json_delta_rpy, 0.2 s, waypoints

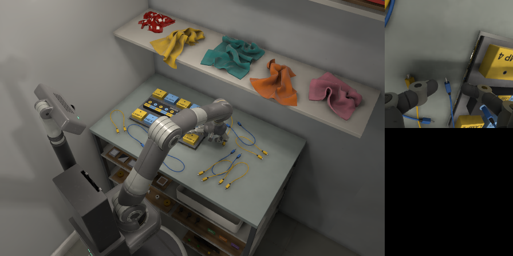R 632 69 33, 6 23 -97, -42 89 19, 39, tips 0 -31 164, 30 125 157, 0 31 161, -30 125 157. Base. Camera -233 -691 1381, 46 48 -74, 73 -69 0

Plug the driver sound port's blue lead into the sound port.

{"arm": {"position": {"x": 11.6, "y": 8.6, "z": 4.2}, "rotation": {"roll": 3.5, "pitch": -5.8, "yaw": -3.7}, "grip": 0.20, "thumb": {"thumb_x": 0.0, "thumb_y": -1.0, "thumb_z": -7.0}, "index": {"index_x": 0.0, "index_y": 0.1, "index_z": 0.2}, "middle": {"middle_x": 0.0, "middle_y": -13.0, "middle_z": -1.0}, "ring": {"ring_x": 0.0, "ring_y": 0.1, "ring_z": -0.1}}}
